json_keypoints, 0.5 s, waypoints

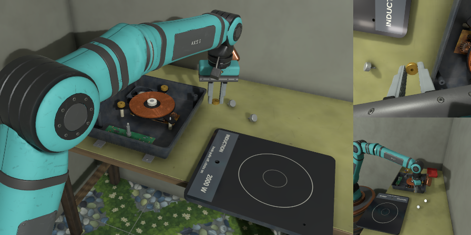R 867 152 79, 0 0 -100, -72 70 0, 23. Base. Camera 175 -365 639, 57 56 -59, 71 -70 1
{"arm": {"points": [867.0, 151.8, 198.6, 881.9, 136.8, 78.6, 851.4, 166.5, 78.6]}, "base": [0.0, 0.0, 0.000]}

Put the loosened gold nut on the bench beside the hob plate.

{"arm": {"points": [883.6, 143.9, 141.1, 885.5, 133.8, 21.1, 881.9, 153.4, 21.0]}}
